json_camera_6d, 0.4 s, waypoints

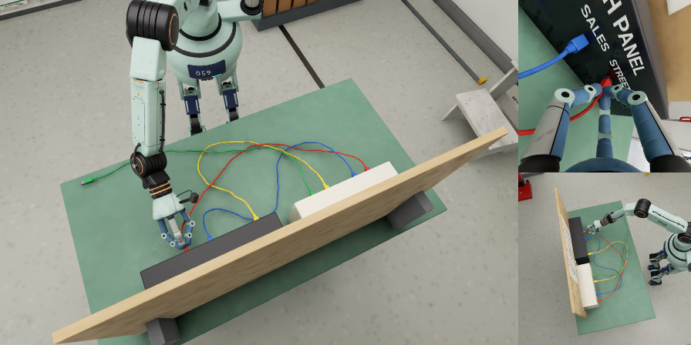R -217 203 924, 35 93 11, -67 33 -67, 4, tips 0 -13 146, 5 3 146, -9 6 147. Base. Camera 1018, 4 -42 -91
{"arm": {"position": [-0.217, 0.203, 0.924], "rotation": [0.657, -0.163, -0.736, -0.667, 0.330, -0.668], "gripper": 0.004, "thumb": [0.000, -0.013, 0.146], "index": [0.005, 0.003, 0.146], "middle": [-0.009, 0.006, 0.147]}, "base": [0.000, 0.000, 0.000]}

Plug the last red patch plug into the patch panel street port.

{"arm": {"position": [-0.211, 0.213, 0.919], "rotation": [0.657, -0.163, -0.736, -0.667, 0.330, -0.668], "gripper": 0.000, "thumb": [0.000, -0.008, 0.144], "index": [0.001, 0.001, 0.143], "middle": [-0.002, 0.001, 0.143]}, "base": [0.000, 0.000, 0.000]}
